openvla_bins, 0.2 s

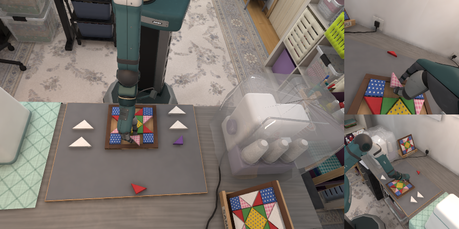R -148 85 799, 12 62 78, -35 76 -55, 5, tips 15 34 124, 16 62 126, 7 44 68. Base. Camera 782, 14 -54 -83

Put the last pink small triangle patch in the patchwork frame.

127 131 132 128 128 128 0 128 128 128 128 128 128 128 128 128 128 128 128
